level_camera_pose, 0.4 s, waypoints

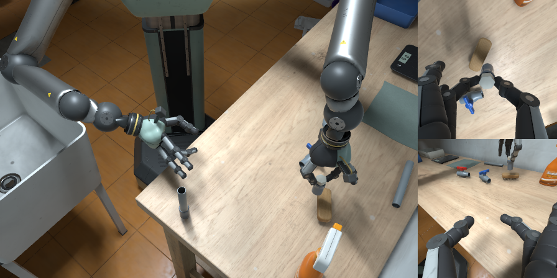R -46 827 571, 92 39 -4, -2 -4 -100, 45, tips 0 -32 145, 23 102 129, 0 30 146, -23 102 129. L 282 815 446, 4 99 -11, -98 1 -20, 20, tips 0 19 145, 23 -78 145, 0 -19 146, -23 -78 145. Camera 940, 0 82 57, 100 0 0
R489707393592539496498496400045t500500500i500500500m500500500r500500500 L571704361504599489402501480020t500500500i500500500m500500500r500500500

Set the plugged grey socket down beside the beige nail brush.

R488707393592539497499496400046t500499500r500500501 L588709349505599489403502476004t500487495i500501500m500523490
